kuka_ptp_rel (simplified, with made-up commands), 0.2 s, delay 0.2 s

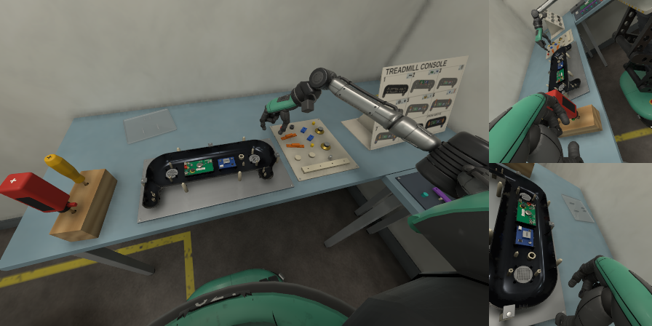R joints 56 54 -50 85 89 -63 -37, 558 -250 98, 0 1 -100, 58 81 1, 28, tips 15 17 124, 15 76 125, 6 43 74, -10 40 65, -22 39 58. L joints 43 108 -46 98 141 -78 -87, 342 460 223, -1 0 -100, -26 97 0, 16, tips 17 -25 107, 17 -68 108, 6 -43 74, -10 -41 66, -21 -39 59. Torso joints 275. Base. Head -15 47. Camera 116 -21 516, 59 -18 -79, -25 -97 2

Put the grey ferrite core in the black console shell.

R: PTP_REL {A1 1.33, A2 -0.85, A3 0.26, A4 -4.86, A5 -2.82, A6 0.86, A7 4.25}
R: GRIP(27.8)
L: PTP_REL {A1 -0.03, A2 -0.08, A3 0.04, A4 -0.09, A5 -0.04, A6 -0.04, A7 0.01}
L: GRIP(15.3)
